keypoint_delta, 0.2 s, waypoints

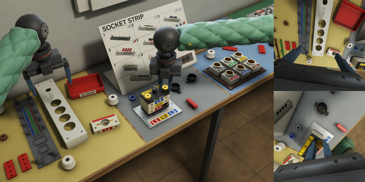R 75 643 731, 0 100 1, 99 0 -17, 22. L -314 546 650, 0 100 0, 89 0 46, 110. Camera 747, -3 67 74, 100 5 0

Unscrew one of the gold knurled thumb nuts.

R499500500520500470482500527 L500500499501499501501499501
